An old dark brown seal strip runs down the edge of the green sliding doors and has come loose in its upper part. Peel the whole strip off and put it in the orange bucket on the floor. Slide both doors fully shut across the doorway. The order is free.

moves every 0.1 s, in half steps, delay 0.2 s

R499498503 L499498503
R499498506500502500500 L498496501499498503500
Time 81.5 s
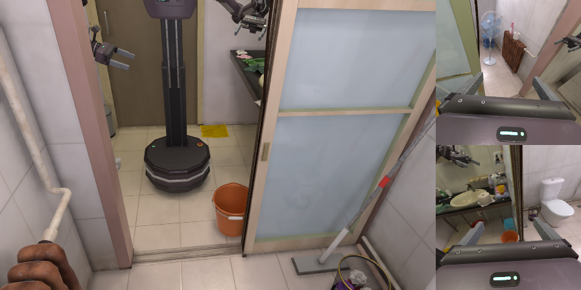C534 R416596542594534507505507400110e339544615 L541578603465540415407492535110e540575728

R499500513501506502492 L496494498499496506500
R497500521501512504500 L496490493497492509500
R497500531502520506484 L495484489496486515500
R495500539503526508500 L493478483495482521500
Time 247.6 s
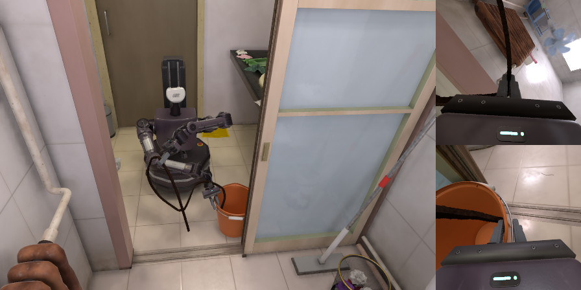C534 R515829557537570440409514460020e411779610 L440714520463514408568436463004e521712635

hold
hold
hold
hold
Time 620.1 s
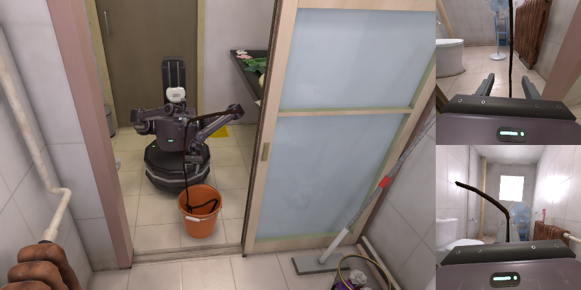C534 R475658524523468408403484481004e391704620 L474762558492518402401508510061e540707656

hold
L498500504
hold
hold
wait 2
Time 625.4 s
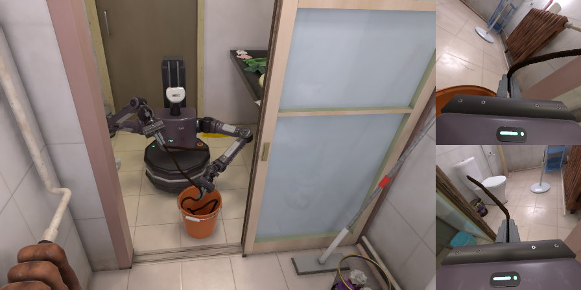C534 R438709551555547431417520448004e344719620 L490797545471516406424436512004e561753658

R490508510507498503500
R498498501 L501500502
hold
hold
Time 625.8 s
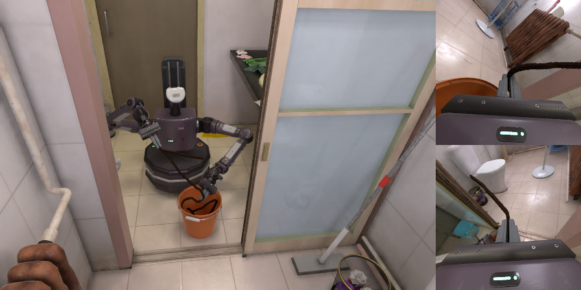C534 R434713554555555437418522448004e342718623 L491800546469517406428431511004e562754659

hold
hold
hold
hold
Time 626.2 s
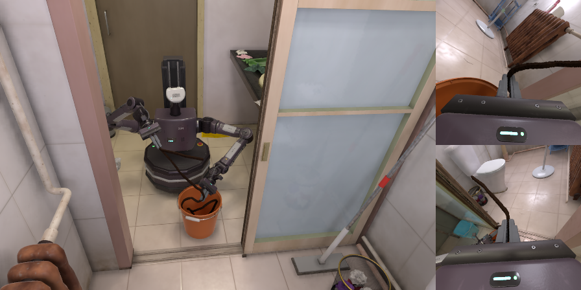C534 R434713554555554436418522448004e342717623 L491800546469517406428431511004e562754659

hold
hold
hold
hold
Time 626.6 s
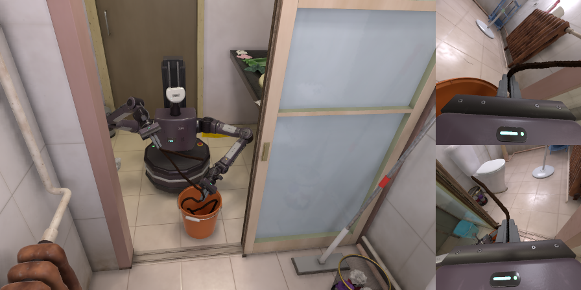C534 R434713554555554436418522448004e342718623 L491800546469517406428431511004e562754659

R498502501 L501502502
R500522500500496500500e488508503 L510508508513504501500
R502544499500492500500 L520516515526506502500
R504552499500490500500 L522518519530506501500
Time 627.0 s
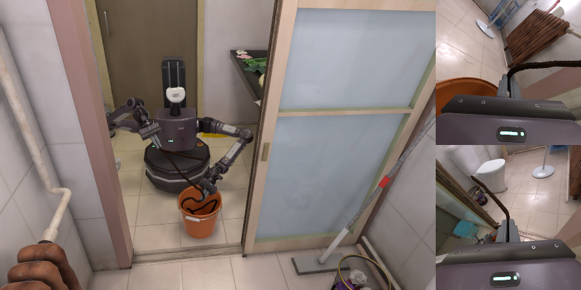C534 R435716554555555437418522447004e341718623 L492801547468520407428431510004e562753660

R506554498501490502500 L523520520532504500500
R504554499501490502500 L526520521532504500500
R503554498501490502500 L526520521530504499500
R503554498501490502500 L525518519529504497500
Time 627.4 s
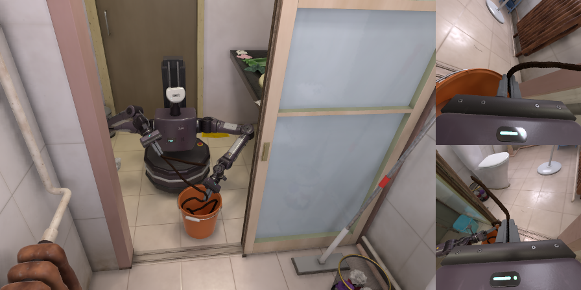C534 R436728553559555441422522442004e337725622 L498806551465540415429430496004e565750667

R504554499499490503500 L526518521529502497500
R504554499498492501500 L526518521531502496500
R505554497500492500500 L526518521531502496500e496476493
R505554497501490502500e490522500 L526518521530502494500
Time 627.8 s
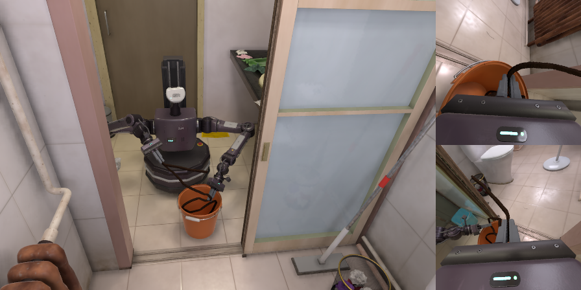C534 R437740553562556445425520437004e334731622 L503810555464558427427434483004e565747669

R504554499501490502500e491518501 L527518523529500493500
R504552499499490503500 L527518523529500493500
R503554498499490503500 L527518523530500491500
R503552498500490500500 L527516523529500490500
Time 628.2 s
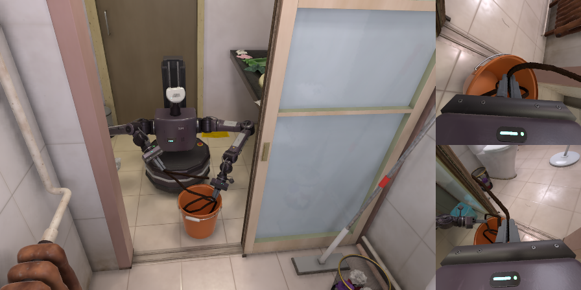C534 R438752552565558450430520432004e332736622 L510814560466574442424442470004e564743666

R503550498500492500500 L526514521525500490500
R502532499500494500500 L516510513515500494500
hold
L501498502
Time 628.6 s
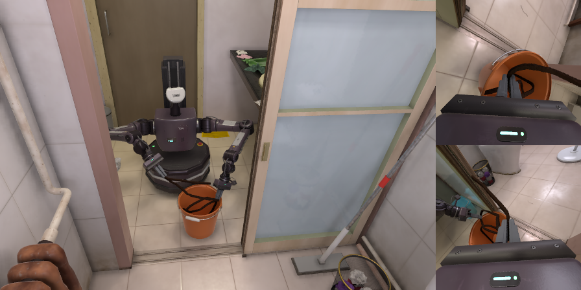C534 R439763551567558454434520428004e331741621 L515818564470585456421452461004e562740663

hold
hold
L498498501502498499500
R501498502
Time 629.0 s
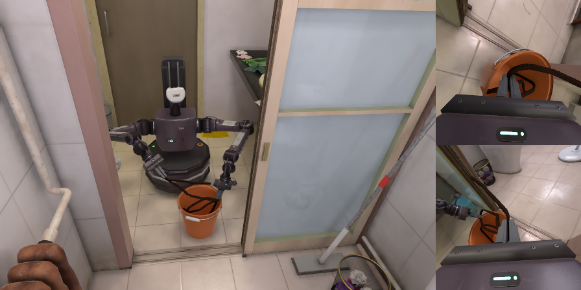C534 R439763551567558454434520428004e331741621 L515818564471585456421453461004e562740663

L500498500
R500498500
hold
hold
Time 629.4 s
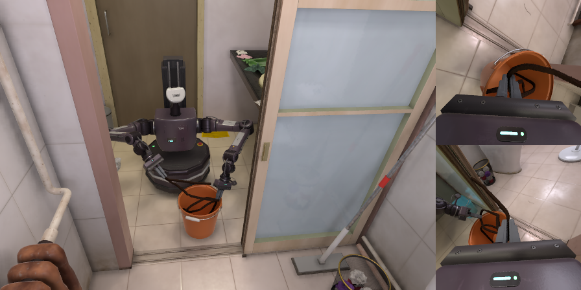C534 R439763551567558454434520428004e331740621 L515818564471585457421453460004e561740662

R499498503498498501500
hold
hold
hold
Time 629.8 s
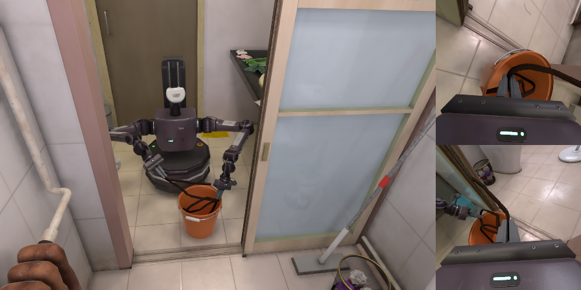C534 R439763551567558454434519427004e331740621 L515818564471585457421453460004e561740662

hold
hold
hold
hold
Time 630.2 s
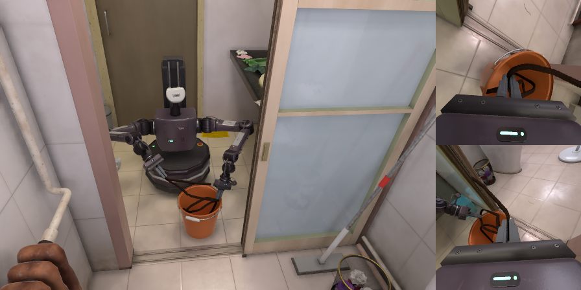C534 R439763551567558454434519427004e331740621 L515818564471585457421453460004e561740662

hold
hold
hold
hold
